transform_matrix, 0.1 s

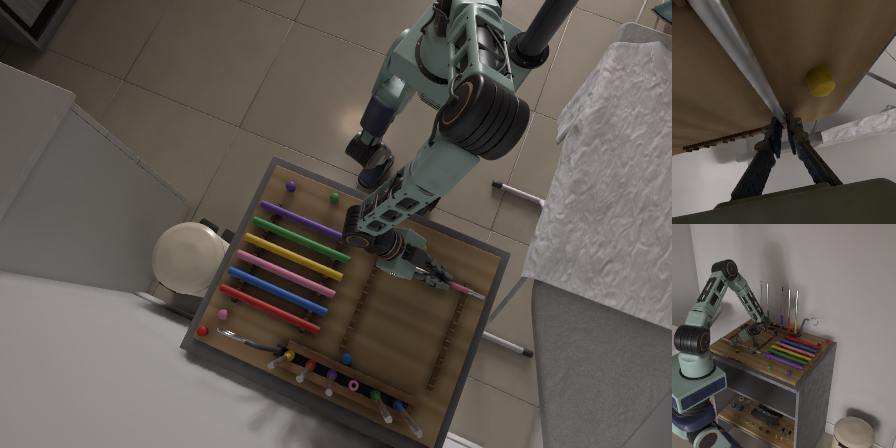R 416 282 41, -17 74 -65, -97 -23 0, 10. Base. Camera 647 159 1100, -17 -14 -97, -60 80 -1
matrix: 0.148 -0.974 -0.174 0.416 -0.628 -0.228 0.743 0.282 -0.764 0.000 -0.646 0.041; gripper: 0.010
base: 0.000 0.000 0.000

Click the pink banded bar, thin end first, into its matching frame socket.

matrix: 0.148 -0.974 -0.174 0.416 -0.629 -0.229 0.743 0.282 -0.763 -0.001 -0.646 0.048; gripper: 0.000
